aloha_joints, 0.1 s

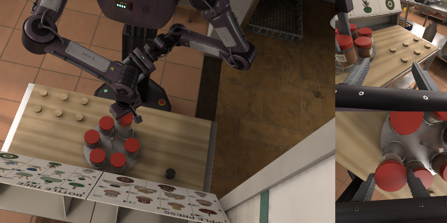R joints 89 5 -108 91 -71 -2 129, 410 38 1014, 0 0 -100, 73 -68 0, 58. L joints 20 47 -120 128 67 -13 -169, 244 -2 1033, 71 -61 -34, -65 -76 0, 79. Torso joints 903. Base. Camera 948 137 2227, -44 4 -90, -16 98 13
[0.355, 0.817, -2.098, 2.227, 1.164, -0.227, -2.953, 0.72, 1.546, 0.089, -1.889, 1.583, -1.247, -0.030, 2.246, 0.53, 0.903, 0.000, 0.000, 0.000]

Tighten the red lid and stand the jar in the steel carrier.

[0.354, 0.815, -2.098, 2.226, 1.165, -0.226, -2.954, 0.72, 1.546, 0.042, -1.900, 1.460, -1.237, 0.011, 2.133, 0.41, 0.903, 0.000, 0.000, 0.000]
